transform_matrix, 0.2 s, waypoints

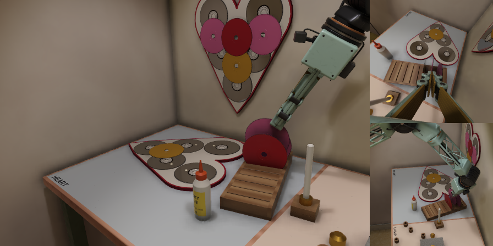R 868 -2 159, -11 49 -87, 96 29 5, 0. Camera 192 -330 411, 67 67 -32, 69 -72 -6
matrix: -0.273 0.956 -0.105 0.868 0.823 0.289 0.490 -0.002 0.499 0.047 -0.865 0.159; gripper: 0.000

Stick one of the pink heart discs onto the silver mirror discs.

matrix: -0.075 0.993 -0.094 0.868 0.833 0.114 0.541 0.022 0.548 -0.038 -0.836 0.195
